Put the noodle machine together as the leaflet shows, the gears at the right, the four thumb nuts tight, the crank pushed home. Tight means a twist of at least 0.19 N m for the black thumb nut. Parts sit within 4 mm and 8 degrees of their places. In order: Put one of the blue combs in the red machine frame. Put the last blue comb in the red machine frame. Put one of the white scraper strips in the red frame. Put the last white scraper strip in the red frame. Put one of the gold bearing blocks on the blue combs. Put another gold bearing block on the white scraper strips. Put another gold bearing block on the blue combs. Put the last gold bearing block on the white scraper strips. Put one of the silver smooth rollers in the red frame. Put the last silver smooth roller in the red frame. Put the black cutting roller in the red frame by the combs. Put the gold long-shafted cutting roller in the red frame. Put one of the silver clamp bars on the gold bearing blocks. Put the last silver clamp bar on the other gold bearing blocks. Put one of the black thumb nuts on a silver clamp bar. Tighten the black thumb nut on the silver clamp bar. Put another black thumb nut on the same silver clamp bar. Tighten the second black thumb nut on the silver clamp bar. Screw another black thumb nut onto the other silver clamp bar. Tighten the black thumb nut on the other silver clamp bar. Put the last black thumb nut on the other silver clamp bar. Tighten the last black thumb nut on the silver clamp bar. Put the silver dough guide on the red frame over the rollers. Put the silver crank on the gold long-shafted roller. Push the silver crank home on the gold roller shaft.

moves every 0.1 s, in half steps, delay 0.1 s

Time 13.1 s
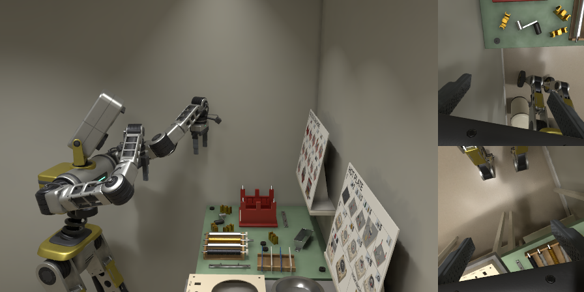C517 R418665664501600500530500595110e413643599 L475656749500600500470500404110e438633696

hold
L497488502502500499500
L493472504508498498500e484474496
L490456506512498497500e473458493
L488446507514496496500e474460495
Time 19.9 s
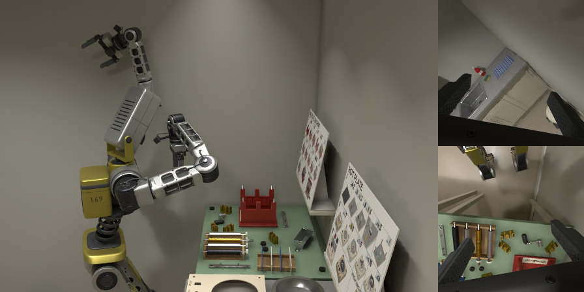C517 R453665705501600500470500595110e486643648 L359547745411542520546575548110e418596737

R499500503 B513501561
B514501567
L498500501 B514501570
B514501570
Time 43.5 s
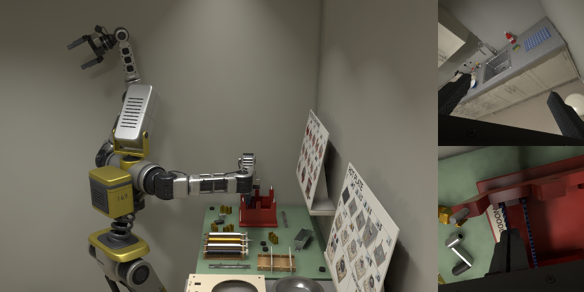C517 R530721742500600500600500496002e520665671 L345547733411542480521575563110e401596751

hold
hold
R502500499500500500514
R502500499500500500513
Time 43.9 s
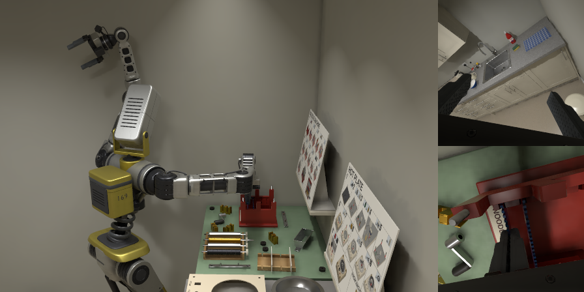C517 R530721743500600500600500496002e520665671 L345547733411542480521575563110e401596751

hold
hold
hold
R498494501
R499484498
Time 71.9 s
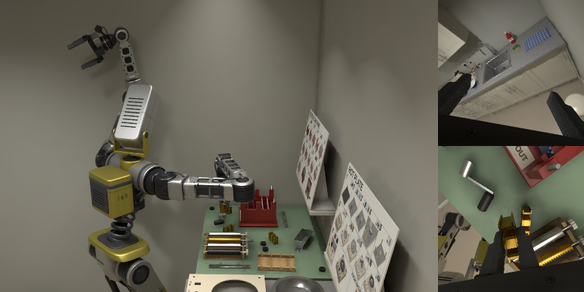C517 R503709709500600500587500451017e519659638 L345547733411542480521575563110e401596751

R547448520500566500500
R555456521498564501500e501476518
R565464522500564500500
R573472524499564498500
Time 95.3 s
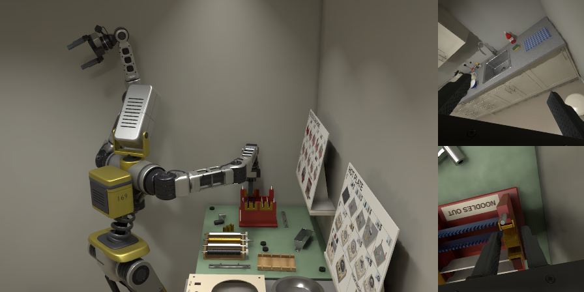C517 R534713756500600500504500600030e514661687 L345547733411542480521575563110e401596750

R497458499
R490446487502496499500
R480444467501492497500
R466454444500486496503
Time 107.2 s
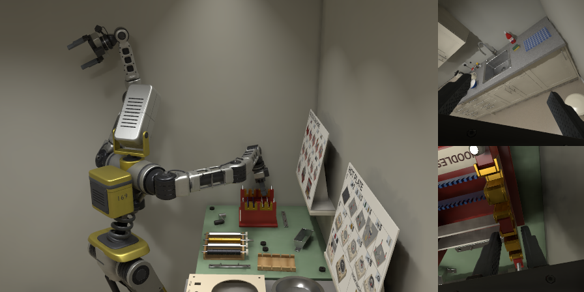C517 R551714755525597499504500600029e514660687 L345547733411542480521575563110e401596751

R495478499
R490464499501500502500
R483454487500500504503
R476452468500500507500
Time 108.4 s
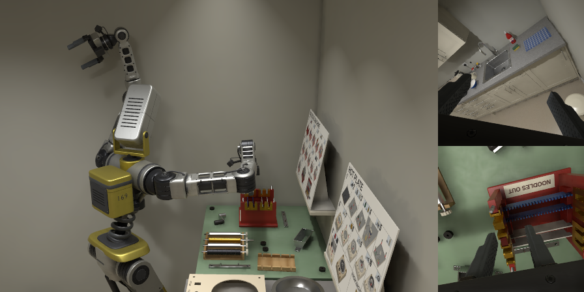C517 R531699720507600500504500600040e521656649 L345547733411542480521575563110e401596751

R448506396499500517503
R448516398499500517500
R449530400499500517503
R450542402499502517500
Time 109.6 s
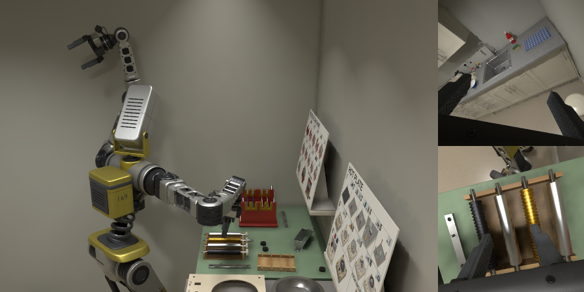C517 R501718662476597501504500600054e489662594 L345547733411542480521575563110e400596750

hold
hold
hold
R499508498500500500493
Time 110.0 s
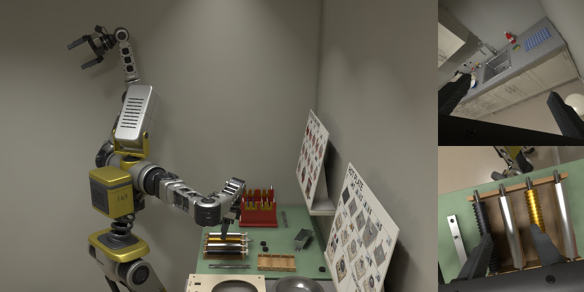C517 R500719661475597501504500600054e488662593 L345547733411542480521575563110e400596750

R496518498500500500482
R493530497
R492540498
R490542499
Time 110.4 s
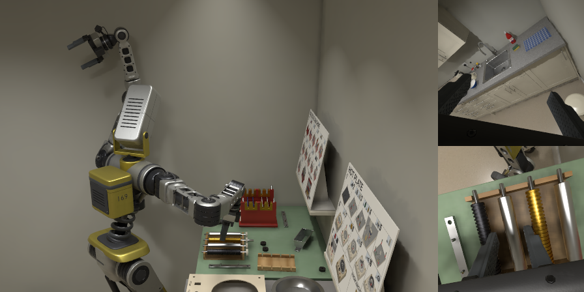C517 R499723661475597501504500600036e488661593 L345547733411542480521575563110e400596750

R491540501
R494530501
R496518500
hold
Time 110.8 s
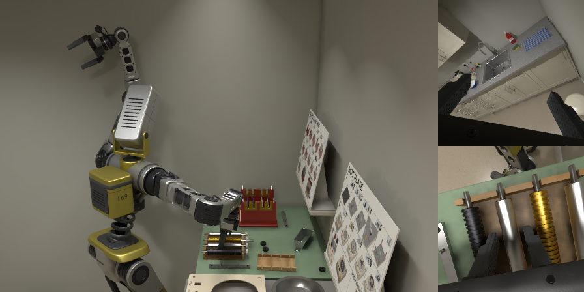C517 R498731661475597501504500600036e489661594 L345547733411542480521575563110e400596750

hold
hold
R500500500500500500463
hold
hold
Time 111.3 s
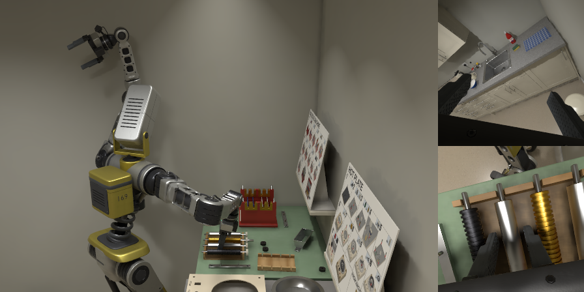C517 R497732661475597501504500600028e489661594 L345547733411542480521575563110e400596750

hold
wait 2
R500494500
R503484501
R510466505500508500500
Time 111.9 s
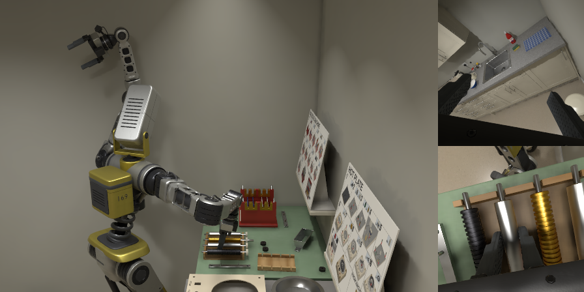C517 R497731661475597501504500600023e489661594 L345547733411542480521575563110e400596750

R520452514500518500500
R537440527500532500500
R555432541500548500500
R568434559500560500500
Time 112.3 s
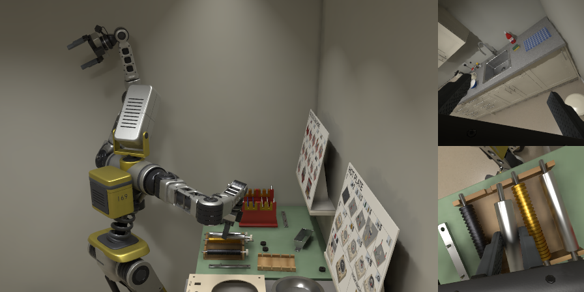C517 R504720665475597506523500597023e490661594 L345547733411542480521575563110e400596750

R573440575499566498500
R573446589499566498500
R571450597500566500500e563496569
R570450600500568500500e557488575 Le509498504
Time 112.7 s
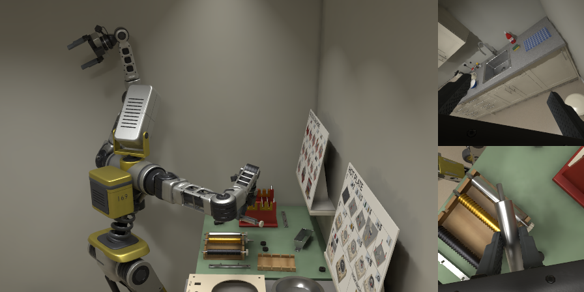C517 R520707683481597516567501574023e502662605 L345547733411542480521575563110e400596750

R570454600499566498500e550484579
R568462601501560497500
R565470603501556497500
R563484607499546498500
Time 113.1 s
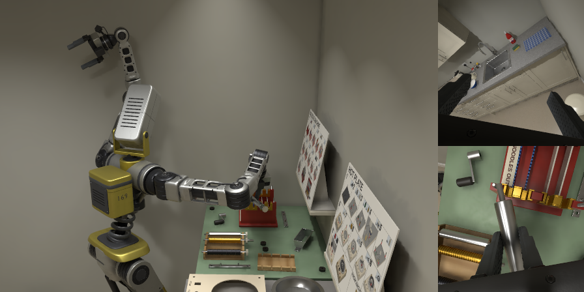C517 R535698705491597523594501534023e514659623 L345547733411542480521575563110e401596750

R558498612500538500500
R555512610502532499500
R550518603501528497500
R539520584501522497500
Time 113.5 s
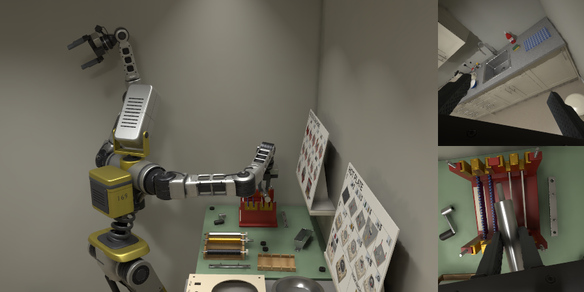C517 R548698729497597525600501506023e521658647 L345547733411542480521575563110e401596750

R528522562501516497500
R518520534
R510514513499502498500
R505508501
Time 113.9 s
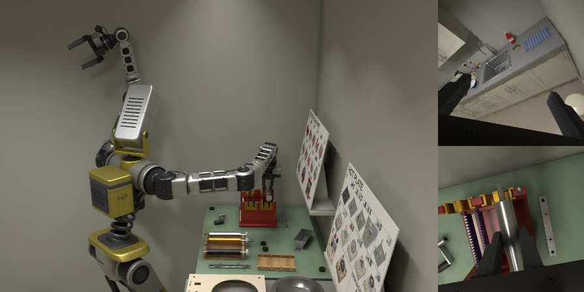C517 R553703741500597525600501496023e521659662 L345547733411542480521575563110e401596750

hold
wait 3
R499500498
R499504498
R500508500
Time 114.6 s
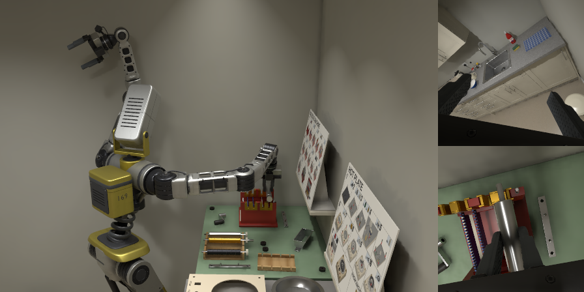C517 R553704741501597525600500497023e521659663 L345547733411542480521575563110e401596750

R500510500
R500510500e500500500
R499510498e500498496
R500508500e500500500
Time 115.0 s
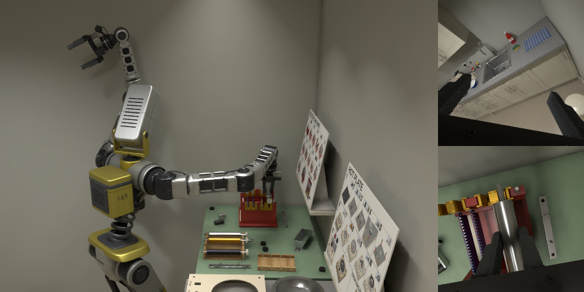C517 R553706741501597525600500497023e521660663 L345547733411542480521575563110e401596751

R500510500e499500498
R500510500e500504500
R499506498
R499508498
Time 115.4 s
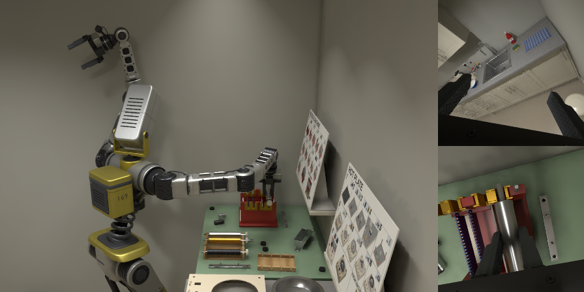C517 R553709741501597525600500497023e521660663 L345547733411542480521575563110e401596750

R500508500
R500510500
R500510500
R502510499
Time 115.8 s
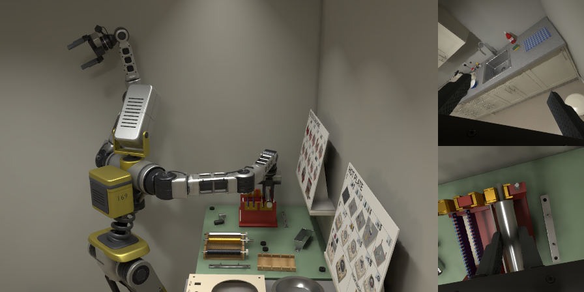C517 R553711741501597525600500497023e521661662 L345547733411542480521575563110e401596750

R502508499
R500510500
R500508500
R500506500
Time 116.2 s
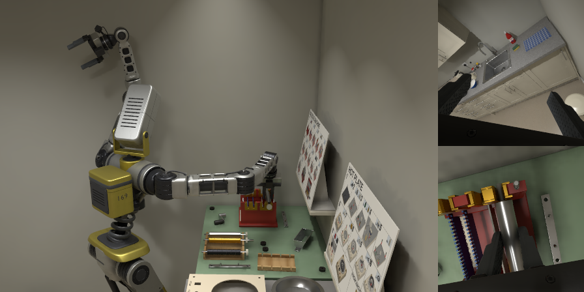C517 R553714741501597525600500496023e521662662 L345547733411542480521575563110e401596750

hold
hold
hold
R500500500500500500515
R500500500500500500508
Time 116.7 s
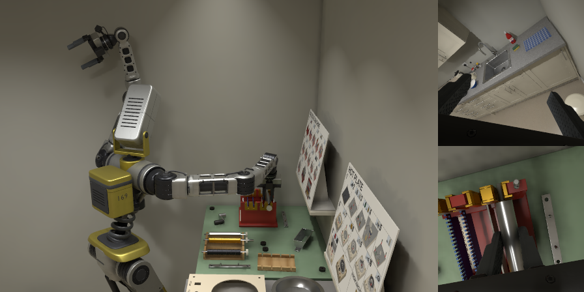C517 R553715741501597525600500497023e521663662 L345547733411542480521575563110e401596750

hold
R499502498
hold
hold
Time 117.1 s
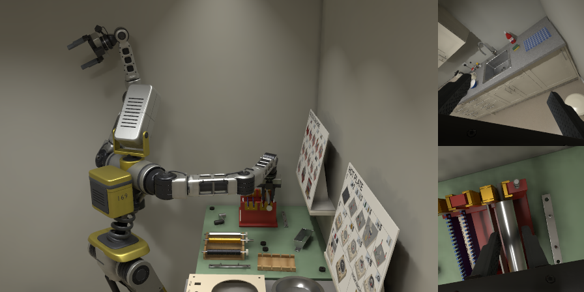C517 R553715741501597525600500497031e521663662 L345547733411542480521575563110e401596750

R502496499
R501490497
R495478491500498500500
R487464482497492499500
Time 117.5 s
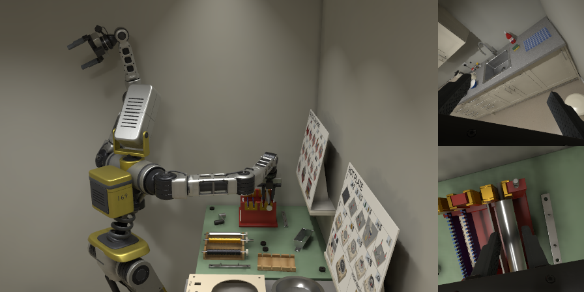C517 R553713740501597525600500497031e521662662 L345547733411542480521575563110e401596750

R473454467497480499503
R454448451496464500500
R436454433492450498504
R422468421489440497500
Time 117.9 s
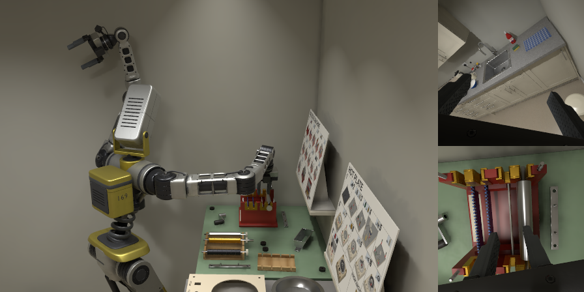C517 R545703732497598522599499517038e521659655 L345547733411542480521575563110e401596750

R413484410489434497504
R411498407491432496500
R411512407491432496504e481498423
R413524410490430495500
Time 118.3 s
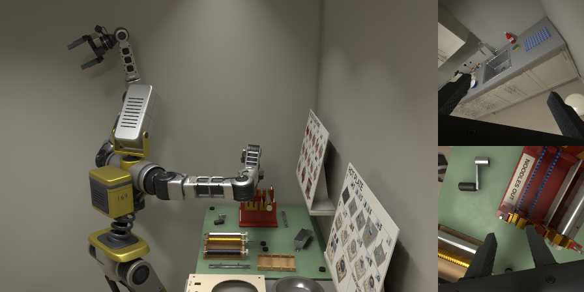C517 R527700712493599512579499562046e519658638 L345547733411542480521575563110e401596751

R415538414491430494504
R418552419493428492500
R426558428495432491503
R434558437495440491500
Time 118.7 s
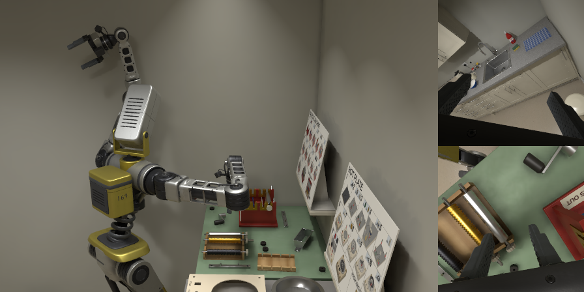C517 R508709694496600503536499593053e513660622 L345547733411542480521575563110e401596750

R450546453497452495500
R468530470498468497500
R482518485499484498500
R493506492
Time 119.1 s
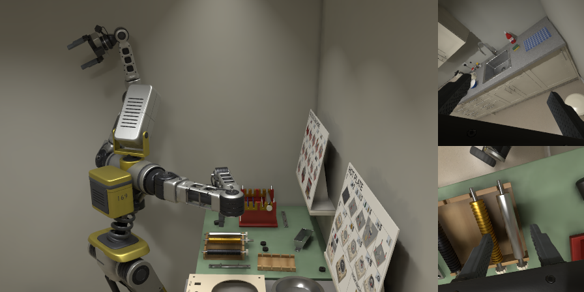C517 R499718685500600500505500600053e509663614 L345547733411542480521575563110e401596750

R499500498
hold
hold
R500508500500500500494
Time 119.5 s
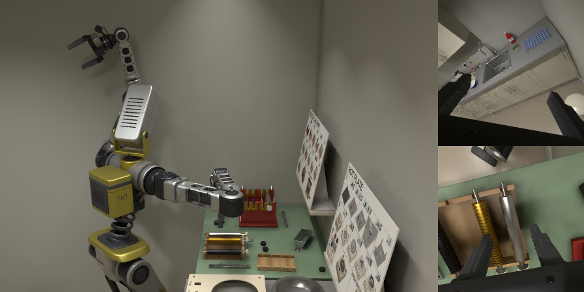C517 R498718685500600500504500600053e508663613 L345547733411542480521575563110e401596750

R500518500500500500483
R501532502
R501542502
R500546500
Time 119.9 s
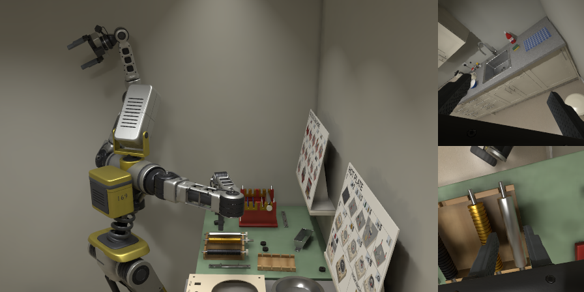C517 R498724685500600500504500600036e508664614 L345547733411542480521575563110e401596750

R500540500
R500530500
R500518500
R500508500
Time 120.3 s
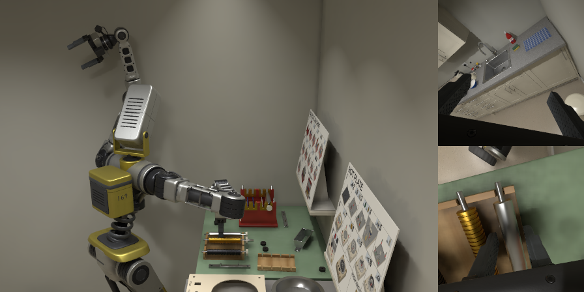C517 R498732685500600500504500600036e509666615 L345547733411542480521575563110e401596750

R500502500
hold
R500500500500500500463
hold
hold
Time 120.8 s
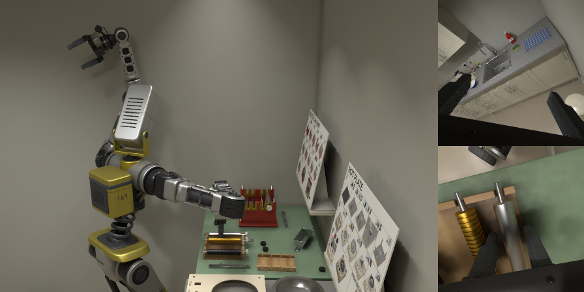C517 R498732685500600500504500600031e509666615 L345547733411542480521575563110e401596750

hold
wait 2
R500492500
R501484502502502499500
R505468509504506500500
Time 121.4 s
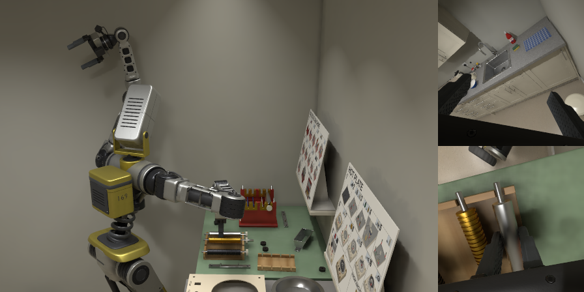C517 R498731685500600500504500600023e509666615 L345547733411542480521575563110e401596750

R511452519507514500500
R522434536515528498500
R534424552522542494500
R544422565527554491500
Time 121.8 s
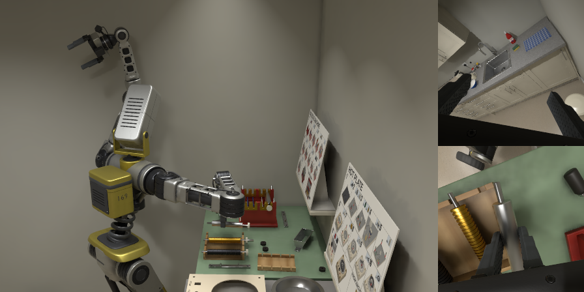C517 R502720691502600509520491597023e509664614 L345547733411542480521575563110e401596750

R552422574529560487500e514480527
R558422577529562482500
R561426578528562481500
R565442580526562477500
